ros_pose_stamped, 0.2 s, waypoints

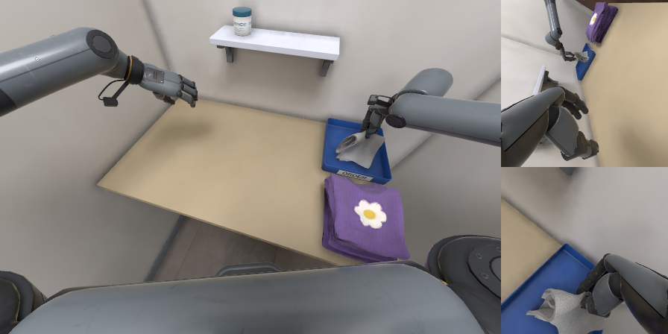R 543 -442 114, -12 4 -99, 92 -36 -13, 0, tips 7 35 122, 23 46 123, 6 55 127, -13 48 121. L 632 185 206, 52 -10 -85, 13 99 -3, 52, tips 17 -12 124, 27 -81 124, 6 -81 124, -16 -81 121. Base. Head -4 55. Camera 122 -5 538, 57 -4 -82, -7 -100 0
right_pose: {position: {x: 0.5425, y: -0.4417, z: 0.1145}, orientation: {x: -0.824, y: -0.563, z: 0.036, w: 0.052}}
right_gripper: {position: 0.0000}
right_thumb: {thumb_x: 0.0069, thumb_y: 0.0346, thumb_z: 0.1224}
right_index: {index_x: 0.0234, index_y: 0.0463, index_z: 0.1235}
right_middle: {middle_x: 0.0056, middle_y: 0.0551, middle_z: 0.1267}
right_ring: {ring_x: -0.0126, ring_y: 0.0478, ring_z: 0.1210}
left_pose: {position: {x: 0.6323, y: 0.1845, z: 0.2057}, orientation: {x: 0.058, y: 0.959, z: -0.034, w: 0.275}}
left_gripper: {position: 0.0522}
left_thumb: {thumb_x: 0.0168, thumb_y: -0.0122, thumb_z: 0.1235}
left_index: {index_x: 0.0267, index_y: -0.0811, index_z: 0.1241}
left_middle: {middle_x: 0.0056, middle_y: -0.0808, middle_z: 0.1244}
left_ring: {ring_x: -0.0156, ring_y: -0.0807, ring_z: 0.1214}
base: {forward: 0.0000, left: 0.0000, turn_left: 0.000}
head: {pan: -0.070, tilt: 0.958}

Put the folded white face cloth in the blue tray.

right_pose: {position: {x: 0.5563, y: -0.4472, z: 0.1042}, orientation: {x: -0.824, y: -0.563, z: 0.038, w: 0.057}}
right_thumb: {thumb_x: 0.0224, thumb_y: 0.0757, thumb_z: 0.1015}
right_index: {index_x: 0.0220, index_y: 0.0256, index_z: 0.1116}
right_middle: {middle_x: 0.0056, middle_y: 0.0375, middle_z: 0.1174}
right_ring: {ring_x: -0.0118, ring_y: 0.0418, ring_z: 0.1179}
left_pose: {position: {x: 0.6323, y: 0.1846, z: 0.2058}, orientation: {x: 0.058, y: 0.959, z: -0.034, w: 0.275}}
left_gripper: {position: 0.0526}
left_thumb: {thumb_x: 0.0165, thumb_y: -0.0115, thumb_z: 0.1235}
left_index: {index_x: 0.0266, index_y: -0.0819, index_z: 0.1240}
left_middle: {middle_x: 0.0056, middle_y: -0.0810, middle_z: 0.1244}
left_ring: {ring_x: -0.0157, ring_y: -0.0807, ring_z: 0.1213}
